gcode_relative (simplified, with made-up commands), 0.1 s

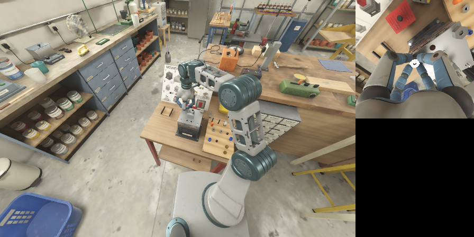R 549 214 176, 0 0 -100, -100 3 0, 20, tips 0 -19 158, 20 0 159, 0 20 158, -21 0 158. Base. Camera 13 175 748, 60 10 -80, 16 -99 0

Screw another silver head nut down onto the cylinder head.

G91 G1 X0.0 Y0.0 Z0.0 A0.0 B0.0 C0.0 S2.5
M100 (thumb) 0.0 13.3 -8.7
M100 (index) -19.8 0.0 -14.7
M100 (middle) 0.0 -19.8 -14.6
M100 (ring) 19.2 0.0 -14.2
